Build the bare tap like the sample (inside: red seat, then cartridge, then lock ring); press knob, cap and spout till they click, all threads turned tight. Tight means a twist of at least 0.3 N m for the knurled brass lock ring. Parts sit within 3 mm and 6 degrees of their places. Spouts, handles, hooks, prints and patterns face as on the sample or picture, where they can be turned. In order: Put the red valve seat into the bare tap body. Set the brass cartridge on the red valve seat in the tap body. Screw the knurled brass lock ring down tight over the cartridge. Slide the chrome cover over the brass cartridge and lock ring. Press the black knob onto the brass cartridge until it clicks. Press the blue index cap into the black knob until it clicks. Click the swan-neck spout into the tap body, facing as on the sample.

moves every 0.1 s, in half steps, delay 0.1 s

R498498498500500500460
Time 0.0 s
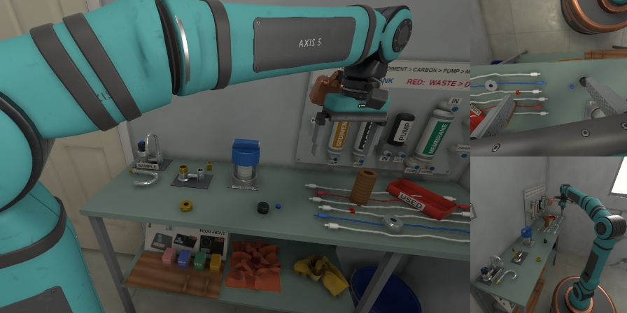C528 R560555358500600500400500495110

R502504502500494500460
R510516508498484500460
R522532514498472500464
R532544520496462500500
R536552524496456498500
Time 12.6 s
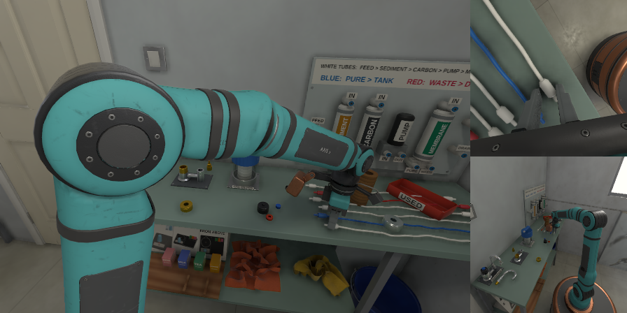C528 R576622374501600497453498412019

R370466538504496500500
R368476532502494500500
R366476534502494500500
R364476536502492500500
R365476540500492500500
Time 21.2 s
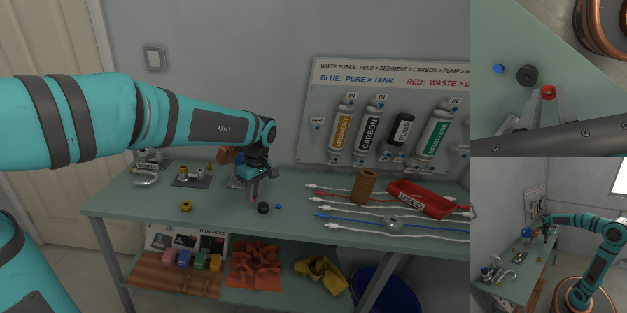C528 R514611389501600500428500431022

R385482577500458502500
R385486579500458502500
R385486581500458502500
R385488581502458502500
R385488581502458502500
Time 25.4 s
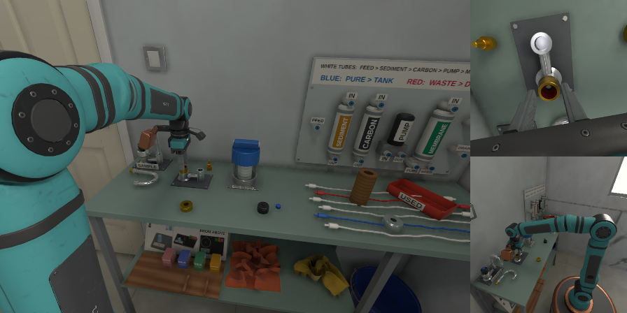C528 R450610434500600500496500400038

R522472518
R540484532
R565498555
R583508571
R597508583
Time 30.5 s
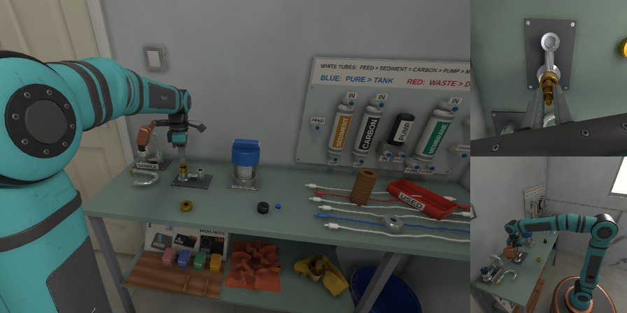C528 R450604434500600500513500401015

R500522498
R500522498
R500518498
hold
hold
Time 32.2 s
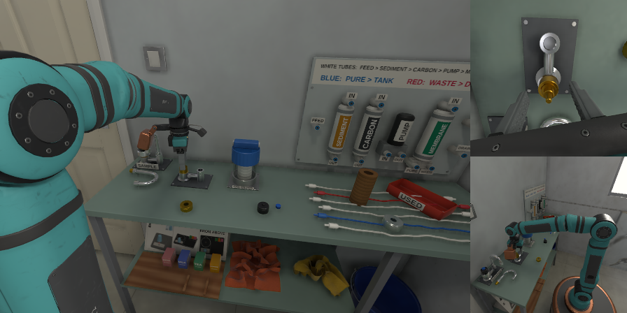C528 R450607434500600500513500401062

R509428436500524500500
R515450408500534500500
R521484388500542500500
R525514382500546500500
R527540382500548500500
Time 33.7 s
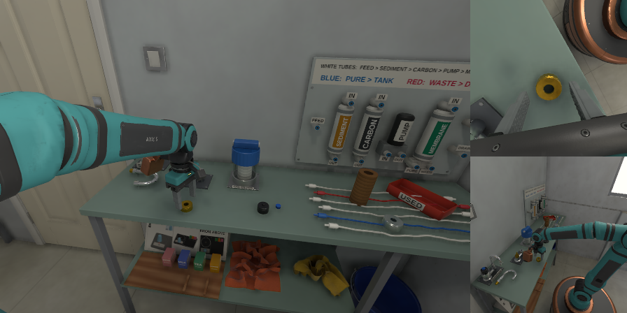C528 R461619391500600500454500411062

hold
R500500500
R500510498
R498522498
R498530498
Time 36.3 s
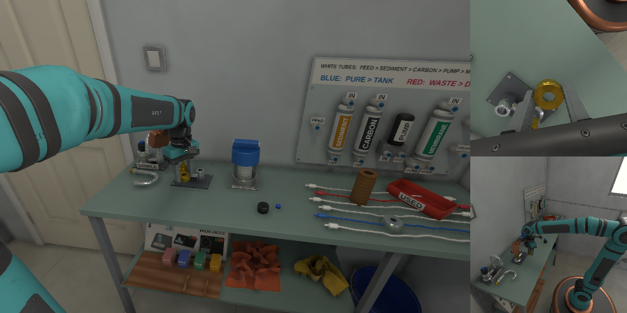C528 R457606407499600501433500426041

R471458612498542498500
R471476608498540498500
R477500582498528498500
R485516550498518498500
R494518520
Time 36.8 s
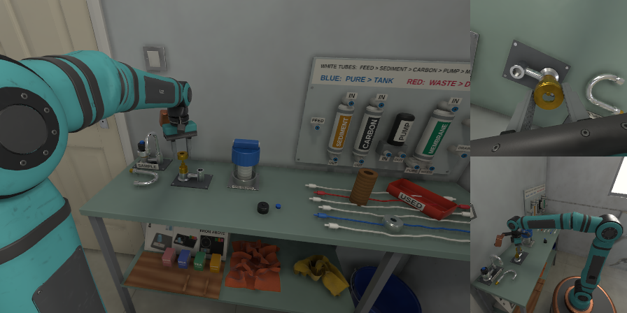C528 R451597431499600500413499451041

hold
hold
hold
hold
R498506498
R498516496
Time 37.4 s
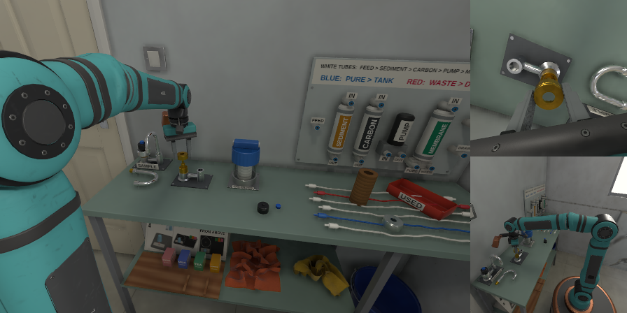C528 R450600434500600500411500454041

R498530496
R500538498
R500538498
R500536498
R500528498
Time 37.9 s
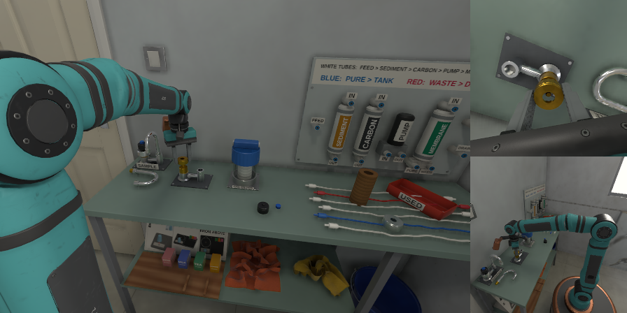C528 R450606434500600499411500454041

R500522498
R500518498
R500514498502508500500
R500510498500544500500
R500502498500588500500
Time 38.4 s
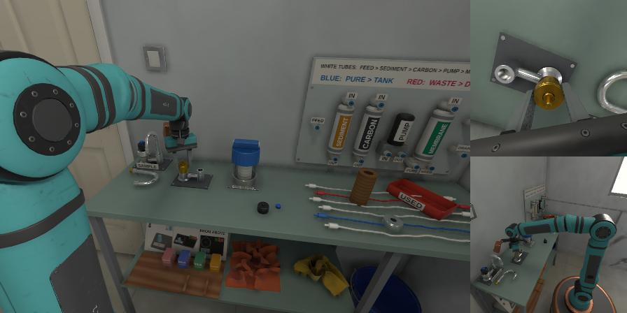C528 R450611434500600500411500454041

R500502498500622500500
R500502500500638500500
R500502498500642500500
R500502498500642498500
R500502498500644498500
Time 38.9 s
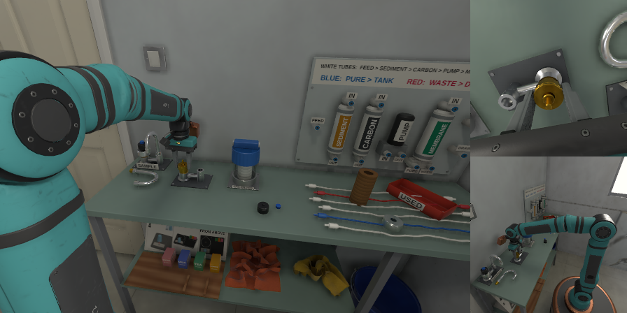C528 R450611434499600500404499529041

R500502498498644500500
R502502498498644500500
R502502498498644500500
R502502498498642500500
R502502498498644500500
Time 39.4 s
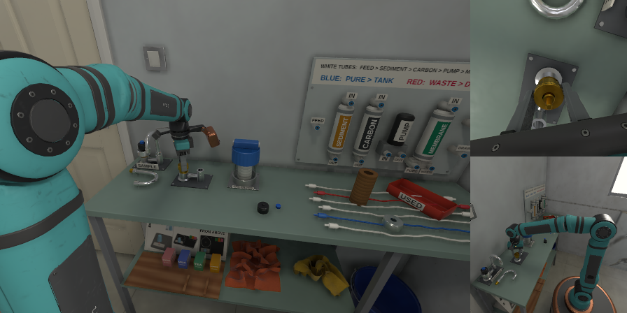C528 R450611434499600501474499596041

R502502498498644500500
R502502498498644500500
R500502496498642500500
R500502496498636500500
R500502496498598500500
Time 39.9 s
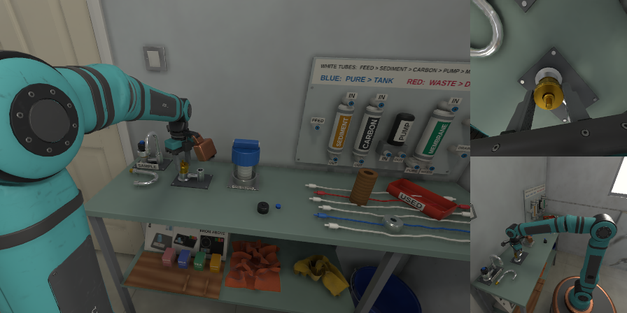C528 R450611434500600501568499574041

R500502496498556502500
hold
hold
hold
hold
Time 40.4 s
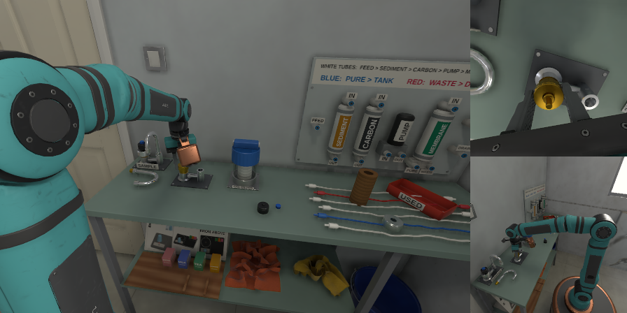C528 R450611434500600501592499538041

R500498498500500500500
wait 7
R500498498500500500510
R500498498500500500509
hold
hold
R500498498500490500500
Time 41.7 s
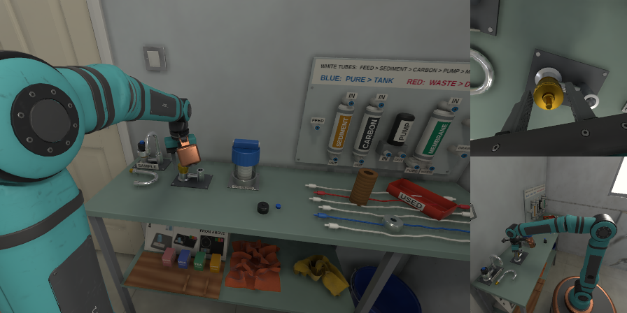C528 R450611434500600501592499538050

R500500498498454502500
R500502496498412502500
R500502498498380500500
R500500498500366500500
R500498498502360500500
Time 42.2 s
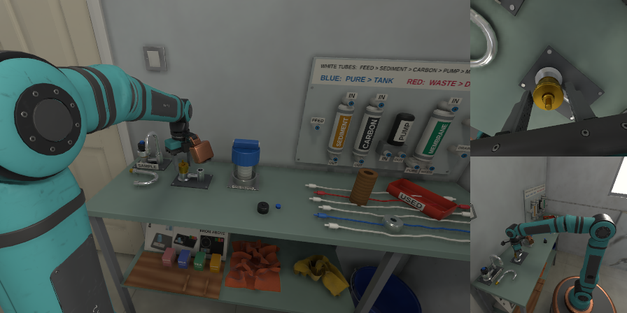C528 R450612434500600500564501577050

R500498498502360500500
R500498498502358500500
R498498498502358500500
R498498498500358500500
R500496498500360500500
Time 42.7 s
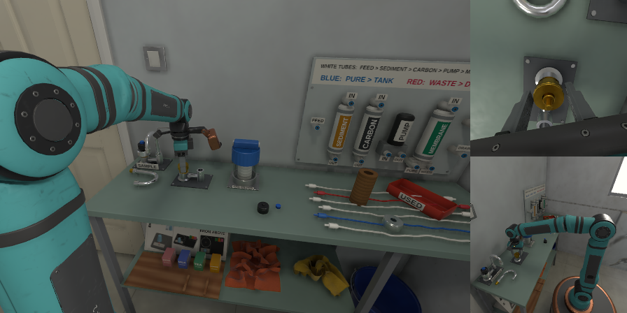C528 R450612434500600500470500595050

R500496498500360500500
R500498498502358502500
R500498498502358502500
R500498498502358502500
R500498498502360502500
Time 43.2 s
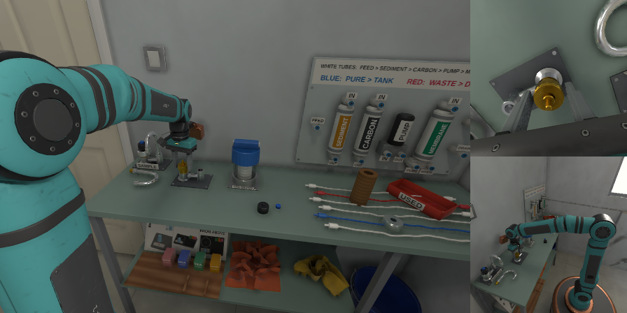C528 R450612434500600500403500526050

R500498498500366502500
R500498498500404500500
R500498498500446500500
hold
hold
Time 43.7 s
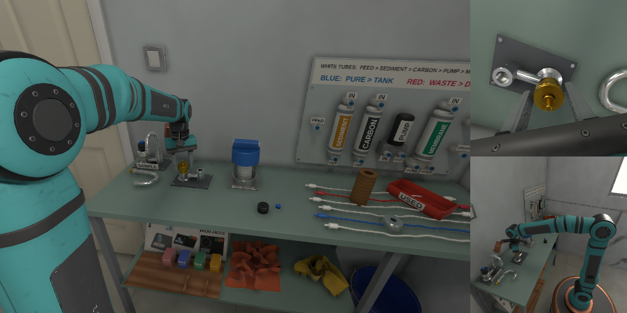C528 R450612434500600500410500456050

hold
hold
R500496500500500500460
R500496500500500500460
R500496500500500500460
hold
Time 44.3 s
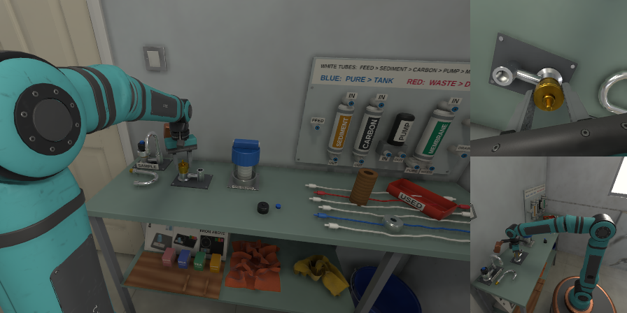C528 R450612434500600500411500455041

R500496498500524500500
R500496498500568500500
R500498498500608500500
R500498498500632500500
R500498500500638500500
R500498500500640498500
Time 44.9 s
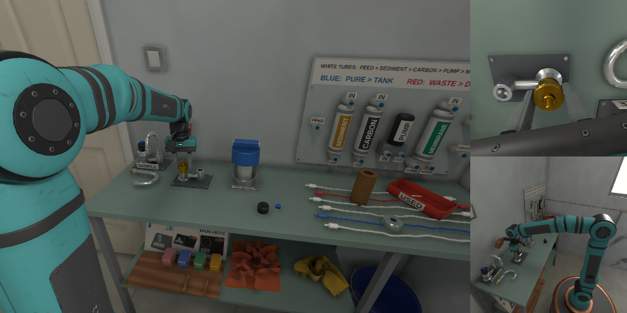C528 R450612434500600500400500501041

R500498500500640498500
R500498498498642498500
R502498498498642500500
R502498498498642500500
R502498498498642500500
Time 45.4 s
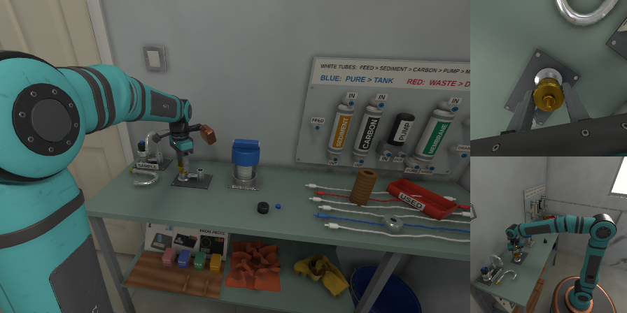C528 R450612434499600500447499585041

R502498498498642500500
R502498498498640500500
R502498498498640500500
R502498498498640500500
R502498496498642500500
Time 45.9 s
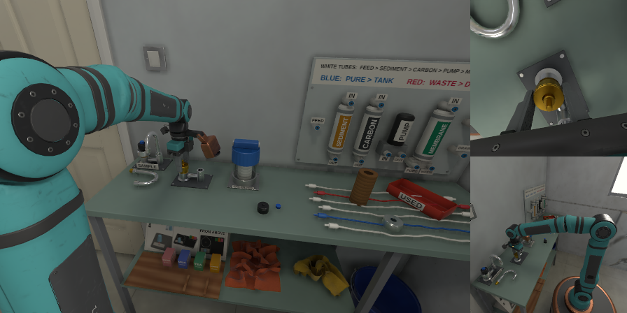C528 R450612434500600501543499590041

R502498496498618500500
R502498496498576502500
hold
hold
hold
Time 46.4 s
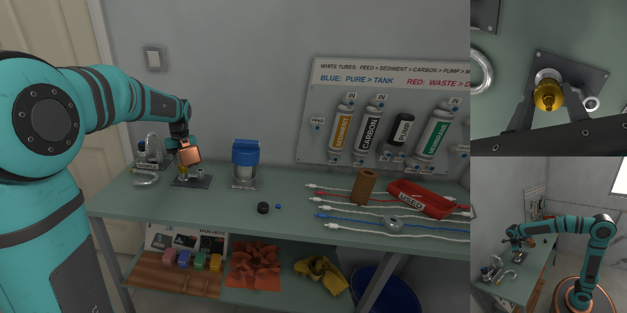C528 R450612434500600501592499539041

hold
R500498498500500500500
hold
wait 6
R500498498500500500510
R500498498500500500509
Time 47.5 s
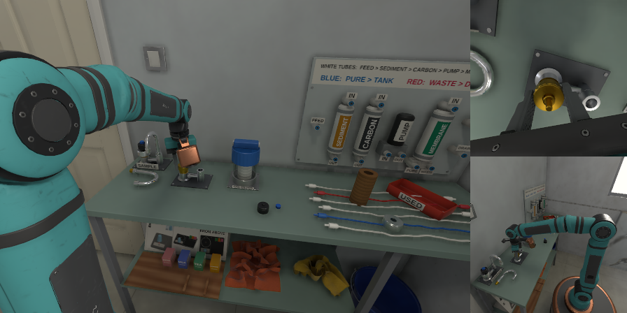C528 R450612434500600501593499538043

hold
R500498498498474502500
R500496498498436502500
R500496496498400500500
R500496496500378500500
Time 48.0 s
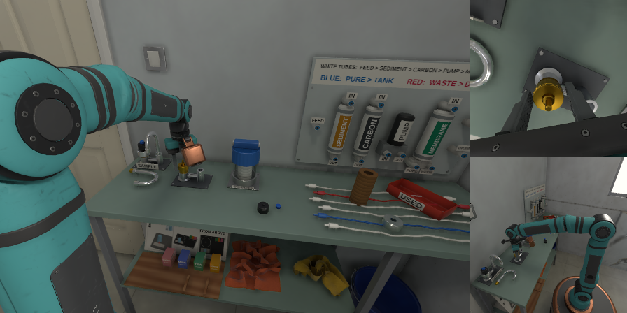C528 R450612434500600500587500549050

R500498498502366500500
R500498498502362500500
R500498498502360500500
R498498498502358500500
R498498498500358500500
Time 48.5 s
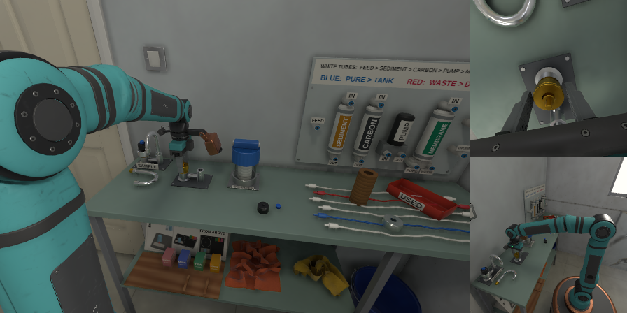C528 R450612434500600500504500600050

R500498498500358500500
R500498498500358500500
R500496498502358502500
R500496498502360502500
R500498498502360502500
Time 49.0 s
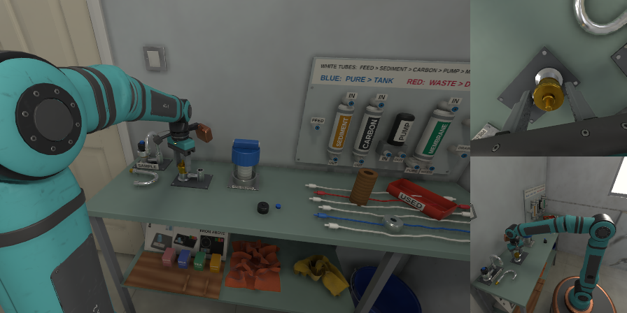C528 R450612434500600499418500557050

R500498498502360502500
R500498498500358500500
R500498498500374500500
R500498498500416500500
hold
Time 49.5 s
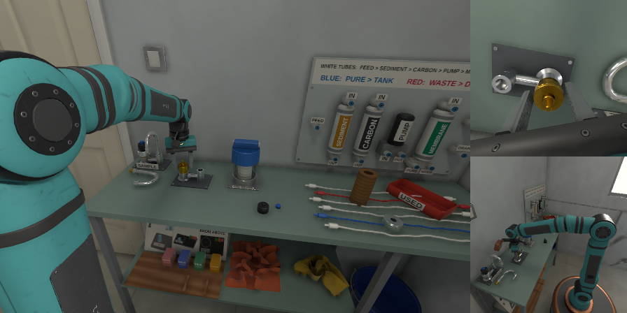C528 R450612434500600500406500465050

hold
hold
hold
R500496500500500500460
R500496500500500500460
R500498498500500500460
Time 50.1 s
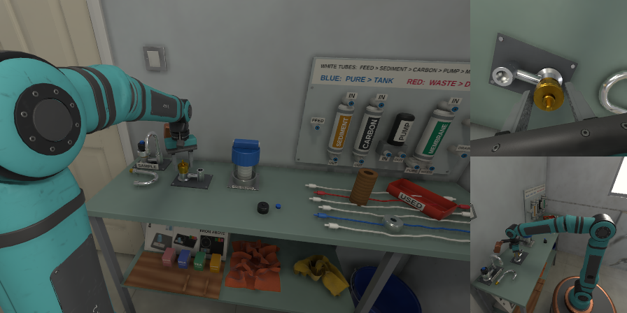C528 R450612434500600500411500455042

R500498498500500500490
R500498498500502500490
R500498498500536500490
R500498498500580500500
R500498498500618500500
R500498498500634500500
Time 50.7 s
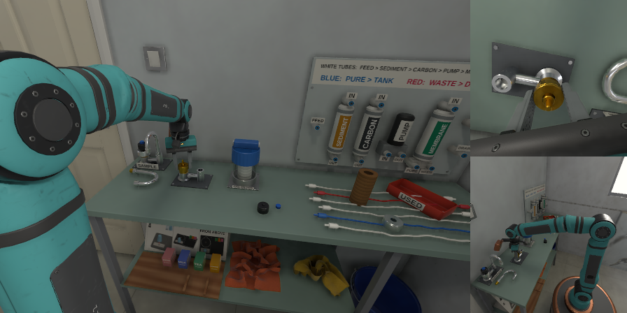C528 R450612434500600500402500479042

R500498498500640500500
R500498498500640500500
R500498498500642500500
R500498498500640498500
R500498498498642498500
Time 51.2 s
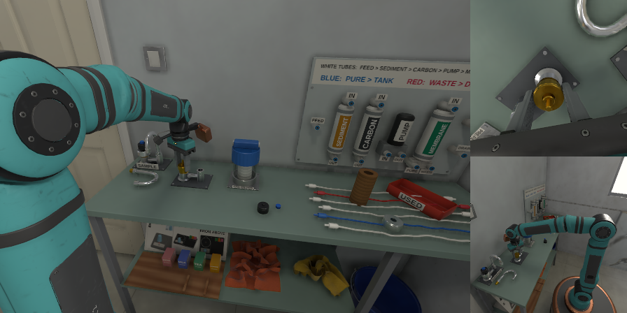C528 R450612434499600500428500570042

R500498498498642500500
R500498498498642500500
R502498498498640500500
R502498498498640500500
R502498498498642500500
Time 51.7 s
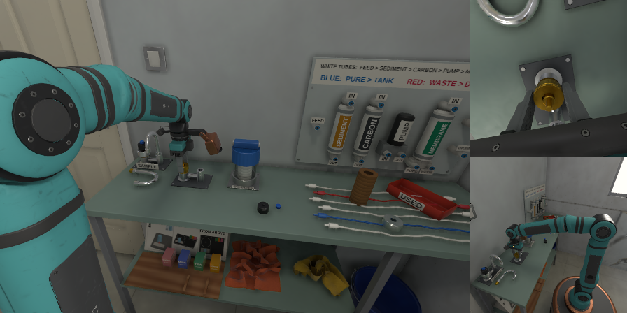C528 R450612434500600501520499598042

R500498498498642500500
R500498498498638500500
R500498496498606500500
hold
hold
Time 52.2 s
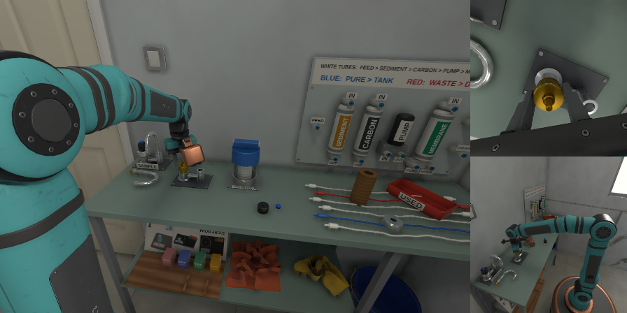C528 R450612434500600501590499544042

hold
R500498496498502502500
hold
hold
R500498498500500500500
hold
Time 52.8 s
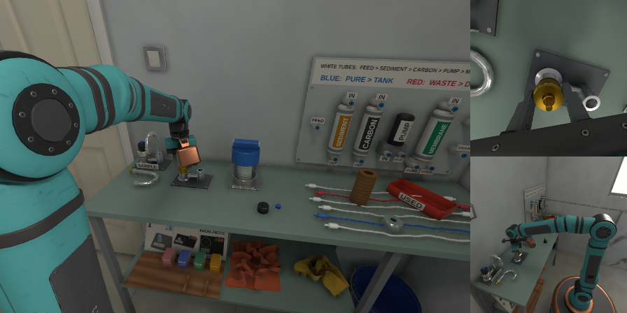C528 R450612434500600501593499538042

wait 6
R500498498500500500510
R500498498500500500509
hold
hold
R500498498500496500500
R500498498498464500500
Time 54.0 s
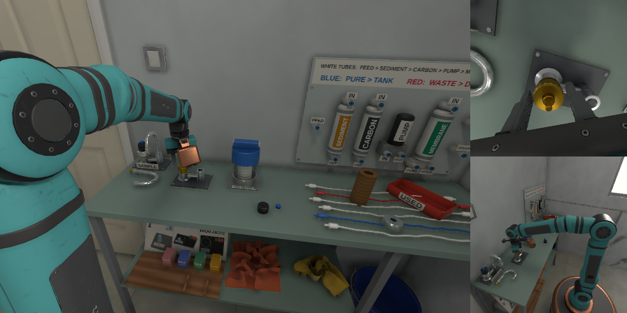C528 R450612434500600501593499538051

R500498496498426502500
R500498498498392502500
R500496498500372500500
R500496498502364500500
R500498498502360500500
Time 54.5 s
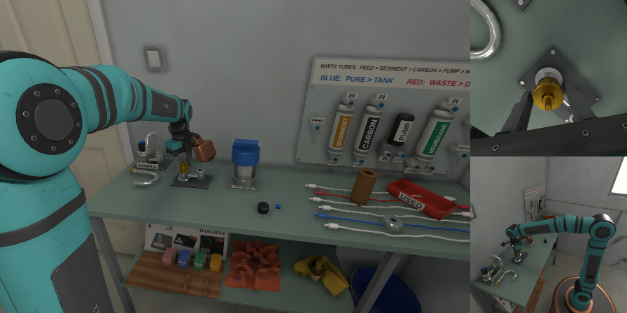C528 R450612434500600499555501584051

R500498498502360500500
R500498498502358500500
R498498498502358500500
R498498498500358500500
R500498498500360500500
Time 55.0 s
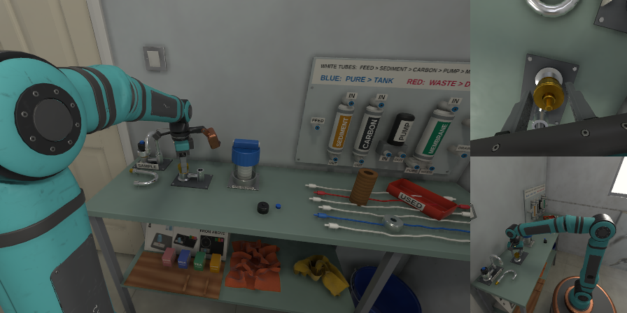C528 R450612434500600500459500591051

R500498498500360502500
R500496498502358502500
R500496498502358502500
R500498498502358502500
R500498498500360500500
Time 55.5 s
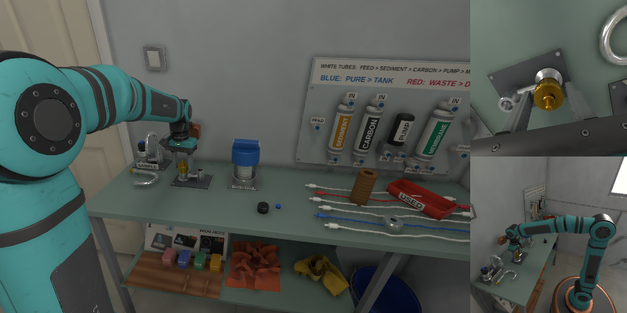C528 R450612434500600500401500514051

R500498498500388500500
R500498498500430500500
hold
hold
hold
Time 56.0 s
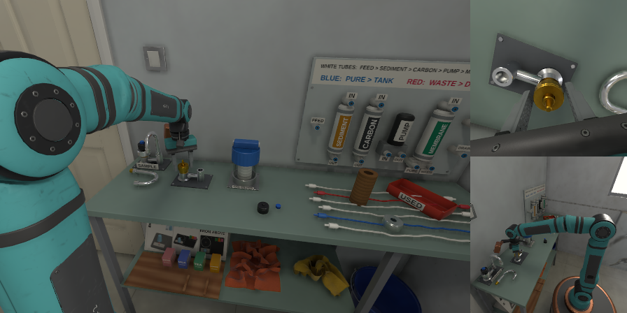C528 R450612434500600500411500455051

hold
R500496500500500500460
R500496500500500500460
R500498498500500500460
R500498498500500500490
R500498498500510500490
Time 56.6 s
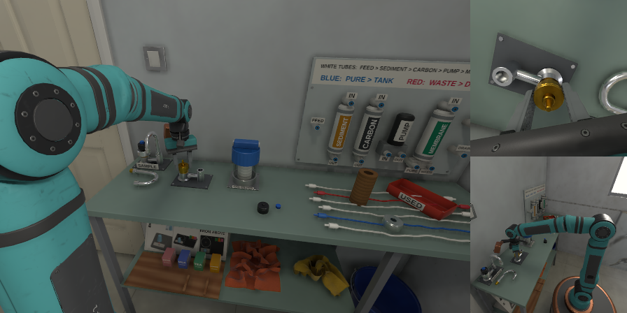C528 R450612434500600499411500455042

R500498498500550500490
R500498498500592500500
R500498498500624500500
R500498500500636500500
R500498500500640500500
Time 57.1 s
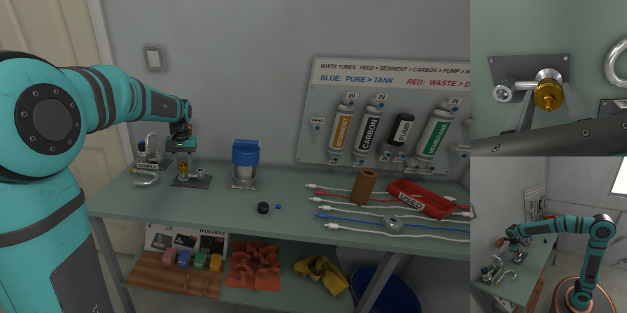C528 R450612434500600500400500503042

R500498500500640500500
R500498498500642498500
R500498498500642498500
R502498498498642498500
R502498498498642498500
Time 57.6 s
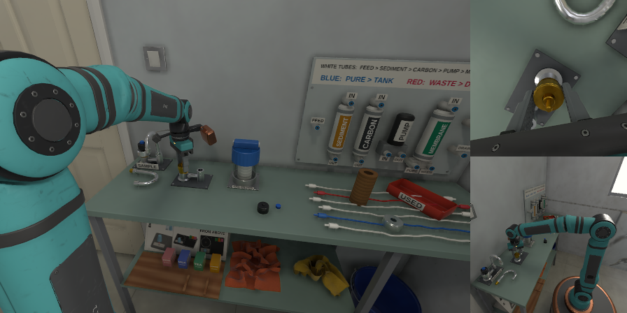C528 R450612434499600500449499586042

R502498498498640498500
R502498498498640498500
R502498498498640500500
R502498498498642500500
R502498498498642500500
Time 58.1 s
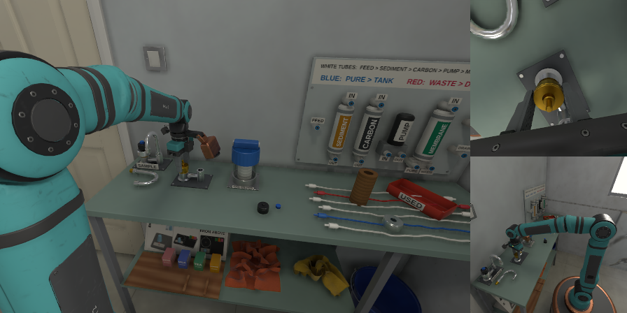C528 R450613434500600501545499589042

R502498496498632500500
R502498496498592500500
R500498496498550500500
hold
hold
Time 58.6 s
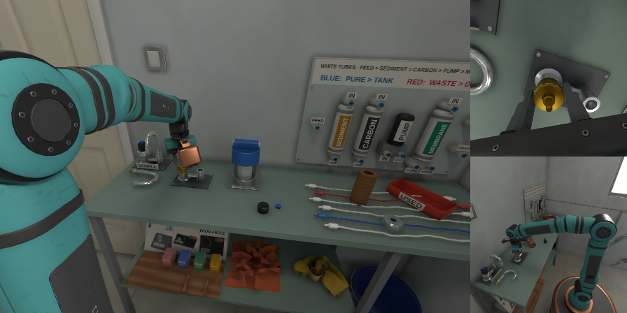C528 R450613434500600501592499539042

hold
R502498496498500502510
R502498496498498502509
hold
R498498498498470500500
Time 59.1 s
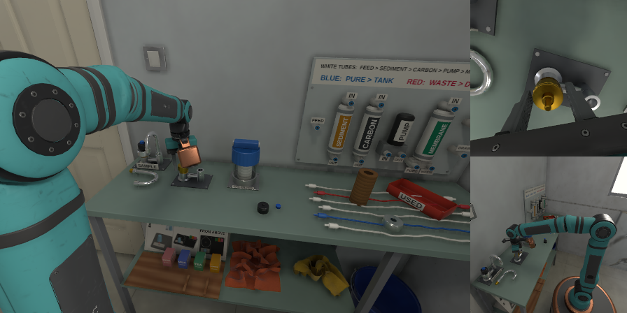C528 R450613434499600500593500538051

R498498498500428500500
R498498498500390500500
R500498498502368500500
R500496498502362500500
R500496498502360500500
